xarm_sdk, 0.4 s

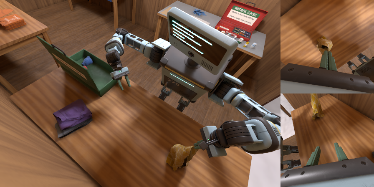R 382 -285 238, 25 71 -66, 94 -33 0, 46. L 503 228 342, 5 -17 -98, -75 -66 7, 2. Base. Camera 822 49 941, -53 -26 -81, -57 81 11
right.set_servo_cartesian([381.8, -285.1, 237.9, 180.0, -48.5, 70.9])
right.set_gripper_position(355)
left.set_servo_cartesian([503.2, 227.6, 342.1, 175.8, -9.1, -47.8])
left.set_gripper_position(13)
base.move(0.0, 0.0, 0.0)

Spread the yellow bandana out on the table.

right.set_servo_cartesian([381.5, -285.1, 238.1, 179.9, -48.5, 70.9])
left.set_servo_cartesian([508.6, 186.0, 298.9, 174.9, -9.1, -43.9])
